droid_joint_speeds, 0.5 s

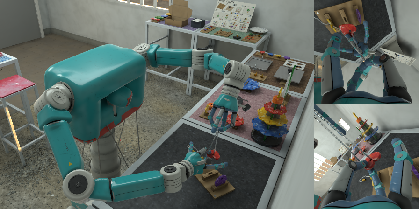R joints 54 35 -48 81 132 -33 106, 563 -3 126, 21 97 -11, -2 -11 -99, 0, tips 0 -6 122, 75 0 122, 0 8 123, -83 0 119. L joints 100 29 -64 56 -68 78 52, 584 -9 253, 4 -54 -84, 100 6 0, 0, tips 0 3 112, 75 0 122, 0 -5 113, -75 0 122. Torso joints 336. Base. Camera 796 -757 817, -45 72 -53, 84 55 3

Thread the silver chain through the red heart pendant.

[0.04, 0.04, -0.03, 0.03, 0.04, 0.03, 0.02, 1.00, 0.000, 0.000, 0.000, 0.000, 0.000, 0.000, 0.000, 0.000, 0.000, 0.000, 0.000, 0.000, 0.00, 0.00, 0.00, 0.00, 0.00, 0.00, 0.00, 1.00, 0.000, 0.000, 0.000, 0.000, 0.000, 0.000, 0.000, 0.000, 0.000, 0.000, 0.000, 0.000, 0.001, 0.000, 0.000, 0.000]
